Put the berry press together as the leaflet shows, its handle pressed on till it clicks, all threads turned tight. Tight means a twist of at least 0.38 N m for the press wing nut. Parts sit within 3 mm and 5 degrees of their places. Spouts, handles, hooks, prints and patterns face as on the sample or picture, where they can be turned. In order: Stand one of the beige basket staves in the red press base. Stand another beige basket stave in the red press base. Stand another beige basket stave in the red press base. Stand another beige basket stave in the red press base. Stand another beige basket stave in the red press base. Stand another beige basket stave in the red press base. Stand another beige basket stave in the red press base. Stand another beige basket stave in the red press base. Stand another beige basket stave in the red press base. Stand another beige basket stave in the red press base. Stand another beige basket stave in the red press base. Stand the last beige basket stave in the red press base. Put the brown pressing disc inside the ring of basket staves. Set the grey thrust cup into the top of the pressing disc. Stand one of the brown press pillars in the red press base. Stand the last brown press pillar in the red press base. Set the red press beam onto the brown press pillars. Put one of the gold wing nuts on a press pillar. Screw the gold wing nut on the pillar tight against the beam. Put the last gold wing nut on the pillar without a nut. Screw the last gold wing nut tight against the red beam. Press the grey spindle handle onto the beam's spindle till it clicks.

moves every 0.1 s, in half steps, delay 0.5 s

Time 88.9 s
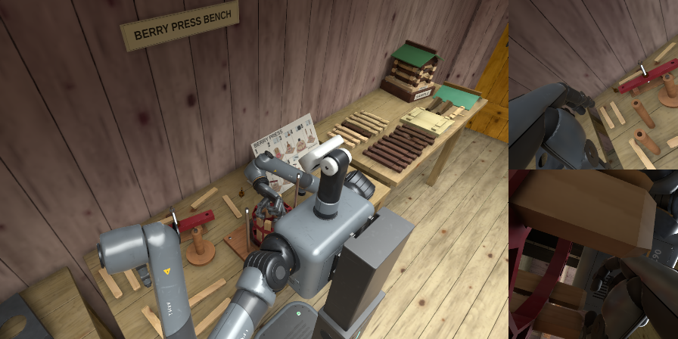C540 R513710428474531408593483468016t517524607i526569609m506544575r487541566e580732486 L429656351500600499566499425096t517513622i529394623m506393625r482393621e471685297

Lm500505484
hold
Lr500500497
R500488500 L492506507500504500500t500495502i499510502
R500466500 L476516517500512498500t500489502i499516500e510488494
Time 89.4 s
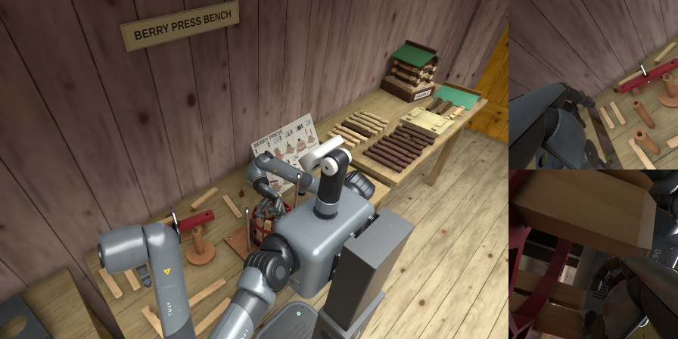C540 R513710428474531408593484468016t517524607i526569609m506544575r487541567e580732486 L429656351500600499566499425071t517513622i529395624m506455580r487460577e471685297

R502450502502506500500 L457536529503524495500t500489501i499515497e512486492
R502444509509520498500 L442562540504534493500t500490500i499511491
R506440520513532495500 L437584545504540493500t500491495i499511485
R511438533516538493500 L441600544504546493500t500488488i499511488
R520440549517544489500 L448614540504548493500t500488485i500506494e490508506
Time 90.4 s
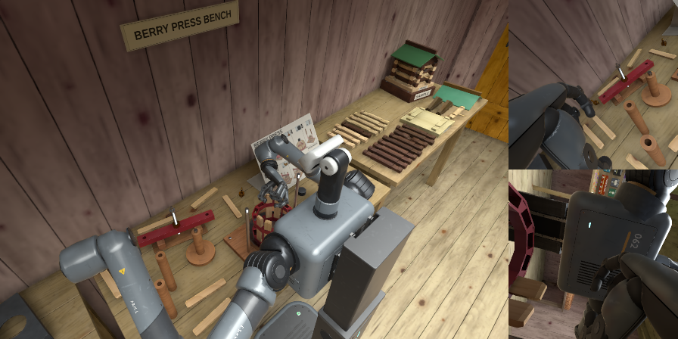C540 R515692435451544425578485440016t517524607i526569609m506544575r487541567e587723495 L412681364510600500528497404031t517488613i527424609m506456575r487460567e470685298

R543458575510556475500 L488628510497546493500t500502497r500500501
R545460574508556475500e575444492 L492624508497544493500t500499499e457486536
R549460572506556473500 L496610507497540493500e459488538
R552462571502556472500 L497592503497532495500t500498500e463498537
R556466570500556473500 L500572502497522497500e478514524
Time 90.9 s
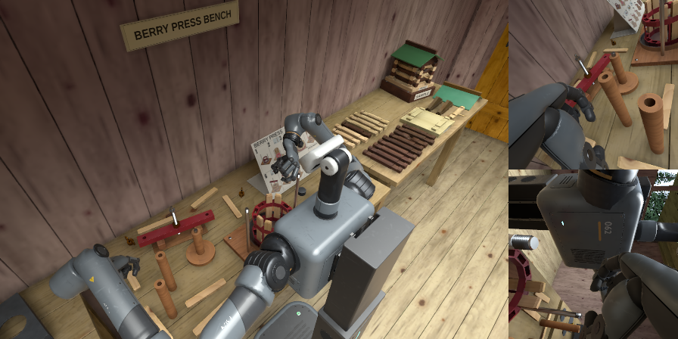C540 R524678456432565466534487407016t517524607i526569609m506544575r487541567e608708500 L405716369519598493483496402023t517482609i526429608m506456574r487459567e462684303

R559468566498556473500 L500552500e492520510
R561468565494556472500 L502530498
R564472563492558474500 L502512498
R566474564489558475500
R570476563485556474500
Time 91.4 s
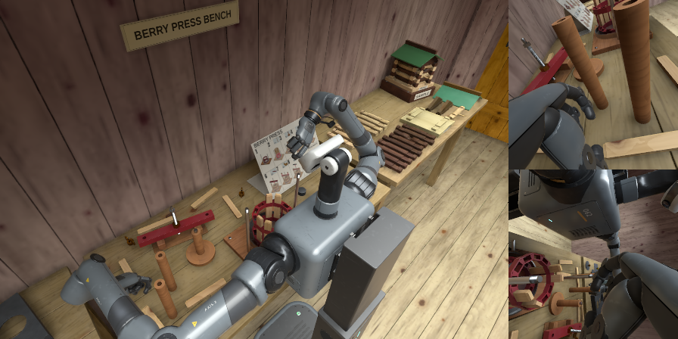C540 R537668478443582504478490403016t517524607i526569609m506544575r487541567e626694497 L404744370521596484452496413022t517481608i526427609m506456575r487460567e452683313

R574478562483556476500 L500500500
R575480558482556480500e523480480
R578484554480556481500e523486480
R577490548479554483500e531482472
R573494541480548487500e537476463
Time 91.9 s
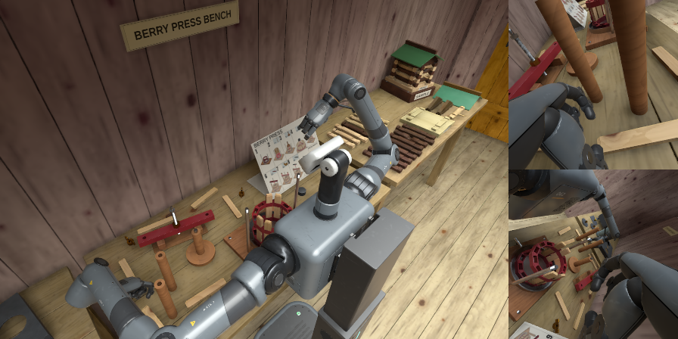C540 R556661496472594519430493429016t517524607i526569609m506544575r487541567e635686492 L404748370521596483451495413022t517480608i526427609m506456575r487460567e452685313

R564496535484540490500e534480465
R559502528485534493500e527488469
R553506522487528493500e524496475
R543512518493518496500e520500476
R530520511e517506477
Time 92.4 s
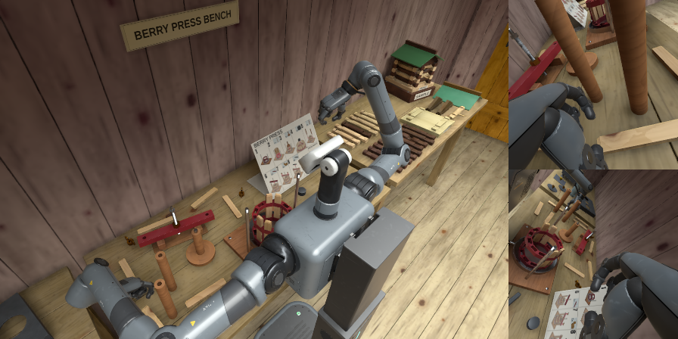C540 R577657509495599509404497473016t517524607i526569609m506544575r487541567e643681485 L404748370521596483451495413022t517480608i526427609m506456575r487460567e452685313

R520518504e515506481
R508508502
hold
hold
hold
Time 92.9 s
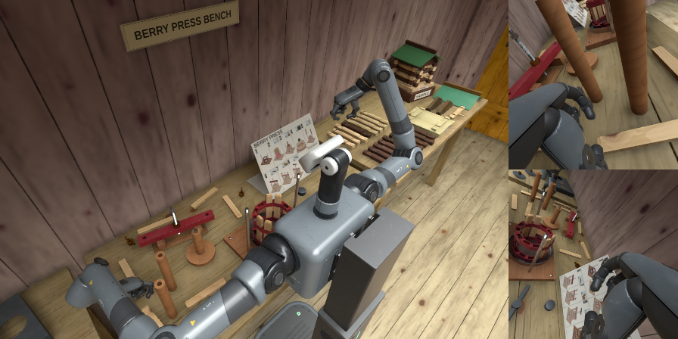C540 R590659514500600500400500494016t517524607i526569609m506544575r487541567e649681477 L404748370521596483451495413022t517480608i526427609m506456575r487460567e452685313

L500524500500502500500
L502548500
L500552502
L498542500
L500534500
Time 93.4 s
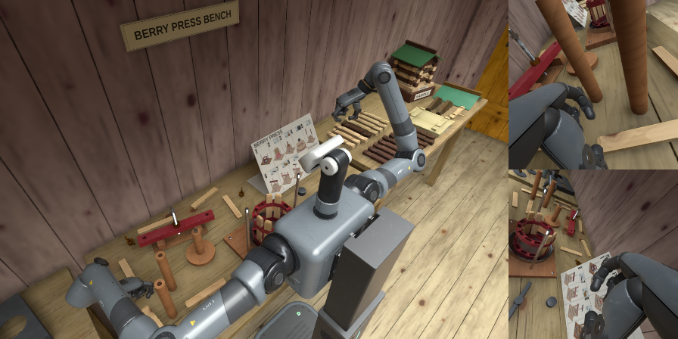C540 R591660515500600500400500494016t517524607i526569609m506544575r487541567e650681476 L404748370521596483451495413022t517480608i526427609m506456575r487460567e452685313

L502528500
L502516500
hold
hold
Lt500498500i500502500
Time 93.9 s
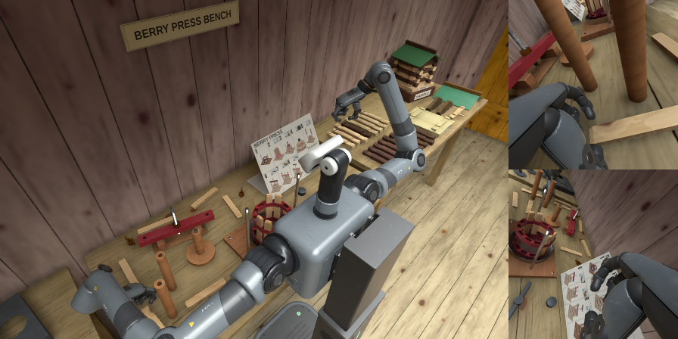C540 R591660514500600500400500494016t517524607i526569609m506544575r487541567e650681476 L404759370521596483451496413022t517480608i526427609m506456575r487460567e452691315

L500500500t500495500i500505500
hold
Li500505500
Lt500498500i500505500
Lt500498500i500505500
Lt500498500i500505500
Lt500499499i500502499
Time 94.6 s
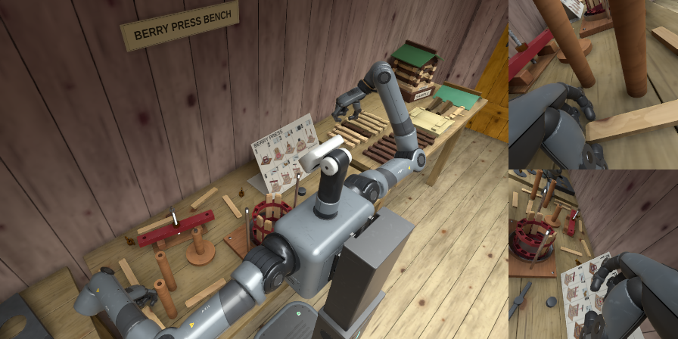C540 R591660514500600500400500494016t517524607i526569609m506544575r487541567e650681476 L404761370521596483451495413018t517477608i526431609m506456575r487460567e452693315

Lt501493497i500506496m500500497r500500497
Lt501487495i499511494
Lt501486495i499512494m500500497r500500497
L500500500t502485495i499515493m500500497r500500497
Lm500500497r500500497
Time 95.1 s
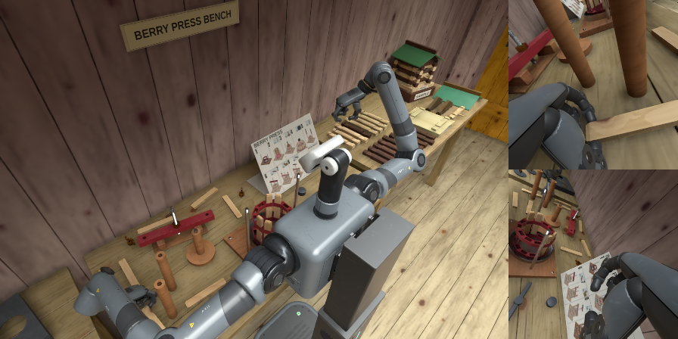C540 R591660514500600500400500494016t517524607i526569609m506544575r487541567e650681476 L404761370521596483451495413012t517475608i525437609m506456575r487460567e452693315

Lm500500497r500500497
Li499515492m500500497r500500497
L500498500
L500478500m500500497r500499497
L500450500
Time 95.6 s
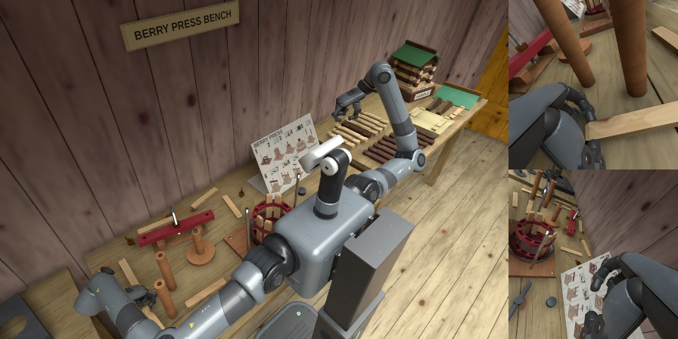C540 R591660514500600500400500494016t517524607i526569609m506544575r487541567e650681476 L404761370521596483451495413010t517473608i525437609m506456571r487460562e452693315

L500416500t503485494m500500497
L500392500m500499498r500499499e505440487
L502382498502506502500e505442489
L504382501505510503500e506460493
L505384503511520507500e505478495
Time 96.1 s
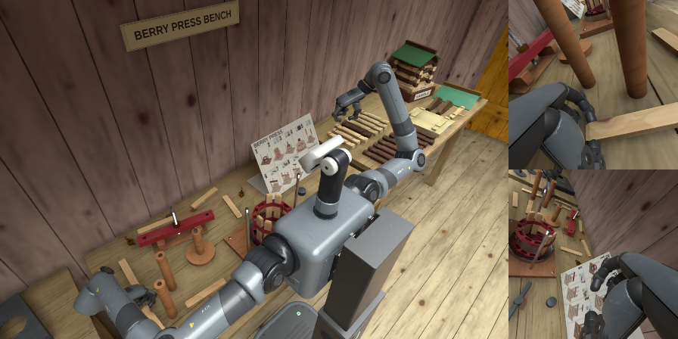C540 R590660514500600500400500494016t517524607i526569609m506544575r487541567e650681476 L404758370521596483451495413010t517473608i525437609m506456566r487459558e452690314

L510386508516530512500e500486498
L517384516519536515500e500492500
L523380526522538513500e492488508
L531380536524538511500e487480513
L538386543525540510500e488474516
